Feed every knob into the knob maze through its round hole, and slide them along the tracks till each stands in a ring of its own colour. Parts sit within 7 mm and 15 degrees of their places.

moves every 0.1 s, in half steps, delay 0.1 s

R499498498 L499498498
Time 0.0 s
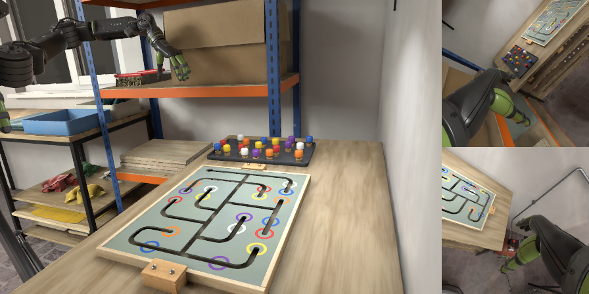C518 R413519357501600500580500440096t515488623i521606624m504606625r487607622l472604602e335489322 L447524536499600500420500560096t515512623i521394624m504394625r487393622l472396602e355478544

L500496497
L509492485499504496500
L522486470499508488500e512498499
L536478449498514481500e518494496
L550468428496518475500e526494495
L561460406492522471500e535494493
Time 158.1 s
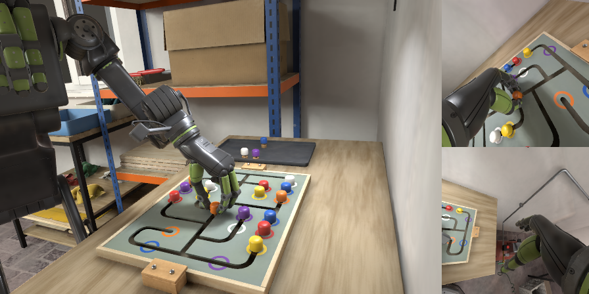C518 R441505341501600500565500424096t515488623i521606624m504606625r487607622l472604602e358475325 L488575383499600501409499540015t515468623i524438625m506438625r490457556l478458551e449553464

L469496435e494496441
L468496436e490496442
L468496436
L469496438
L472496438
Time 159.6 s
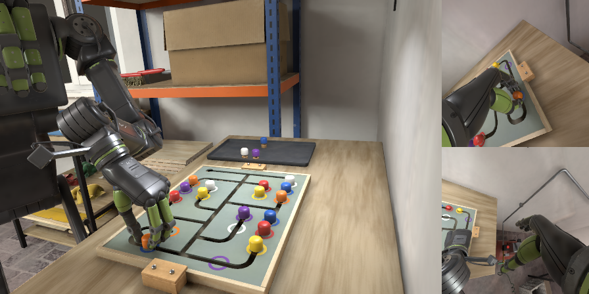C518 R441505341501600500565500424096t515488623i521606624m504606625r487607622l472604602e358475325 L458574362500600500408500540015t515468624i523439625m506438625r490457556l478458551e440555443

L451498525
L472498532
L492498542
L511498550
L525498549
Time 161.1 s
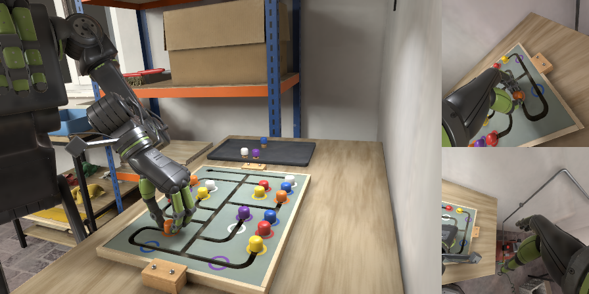C518 R441505341501600500565500424096t515488623i521606624m504606625r487607622l472604602e358475325 L468575371499600500409499540015t515468624i523439625m506438625r490457556l478458551e444555452

Lt500492498m500505498
L498492501t500497500i500501500m500502500
L498472501t500501500i500499500m500499500
L503454508500500500500t500503500i500497500m500497500
L516456540t500505500i500495500m500495500
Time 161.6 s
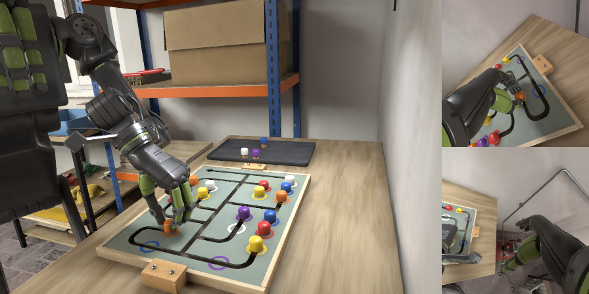C518 R441505341501600500565500424096t515488623i521606624m504606625r487607622l472604602e358475325 L469570371499600500408499540017t515469624i524438625m506437625r490457556l478458551e445554451

L535472577t500510500i500490500m500490500r500502504l500501504
L542486596t500509500r500501504l500501503
L545494599i500494501m500494500r500502507l501502506
L546498601r500500504l500501503
L545498599r500500503l500500503
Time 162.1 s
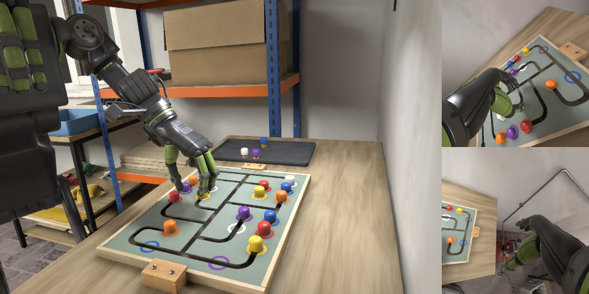C518 R441505342501600500565500424096t515488623i521606624m504606625r487607622l472604602e358475325 L479566392499600500409499540037t515479624i524427625m506427625r490459562l478460556e449553467

L544498598r500500502l500500502
L545498599r500500502
L545498599
L543498601r500500501l501500501
L543496601r500501501
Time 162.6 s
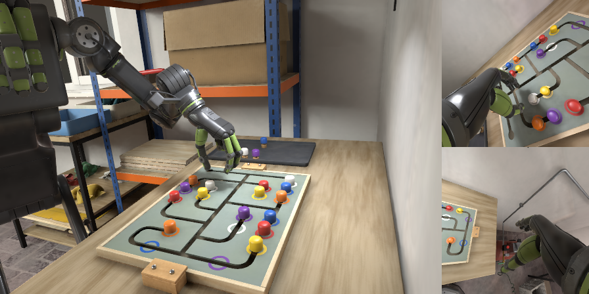C518 R441505341501600500565500424096t515488623i521606624m504606625r487607622l472604602e358475325 L493567422499600500408499540038t515480624i524427626m506426625r490459565l478461559e447545500

L544496598
L545498597
L545498599
L545498599
L545498599
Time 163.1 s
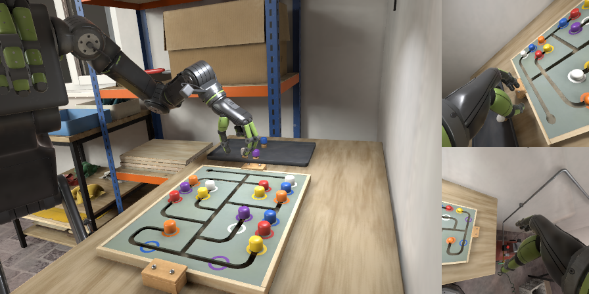C518 R441505341501600500565500424096t515488623i521606624m504606625r487607622l472604602e358475325 L504567446499600500408499540038t515480624i524427626m506426625r490460566l479461559e440538515

L545498599
L543498601
L543498601
L545496599
L544496598
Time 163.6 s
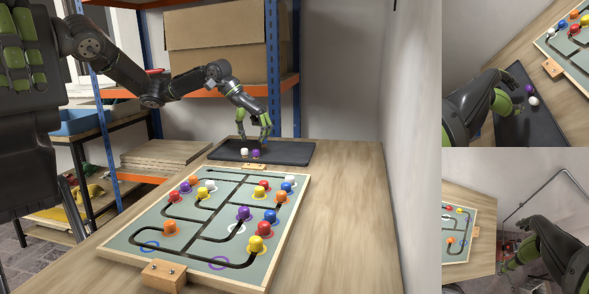C518 R441505341501600500565500424096t515488623i521606624m504606625r487607622l472604602e358475325 L518567476499600500408499540038t515480624i524427626m506426625r490460566l479461559e432533523

L542500592e504480515
L531508572
L520512548
L509508524
L502500506
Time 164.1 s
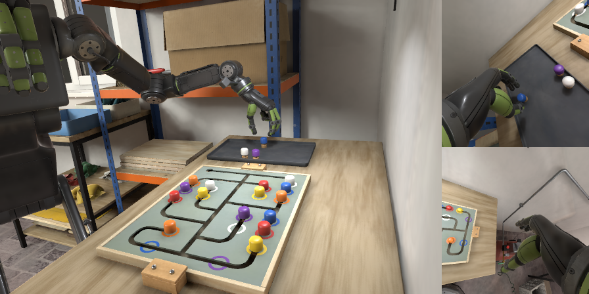C518 R441505342501600500565500424096t515488623i521606624m504606625r487607622l472604602e358475325 L525569493499600500408499540038t515480624i524427626m506426625r490460566l479461559e433531525

hold
hold
L497498500
hold
L497506500t500488500i500513499m500511500
L497520500
